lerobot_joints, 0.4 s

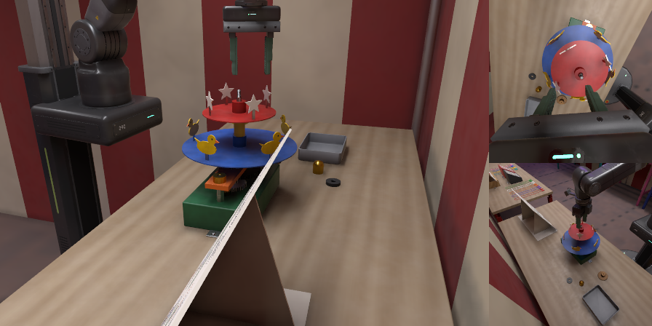R joints 7 39 71 0 71 -127, 602 -136 292, 0 0 -100, -87 -49 0, 56. Torso joints 497. Base. Camera 959 -911 426, -40 83 -38, 90 43 -1
{"j1.pos": 7.4, "j2.pos": 39.0, "j3.pos": 70.6, "j4.pos": 0.0, "j5.pos": 70.5, "j6.pos": -126.6, "grip.pos": 51, "t1.pos": 497.5, "forward.pos": 0.0, "left.pos": 0.0, "turn_left.pos": 0.0}

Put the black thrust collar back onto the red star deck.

{"j1.pos": -2.0, "j2.pos": 43.6, "j3.pos": 65.4, "j4.pos": -5.2, "j5.pos": 68.9, "j6.pos": -112.7, "grip.pos": 51, "t1.pos": 497.4, "forward.pos": 0.0, "left.pos": 0.1, "turn_left.pos": 0.0}
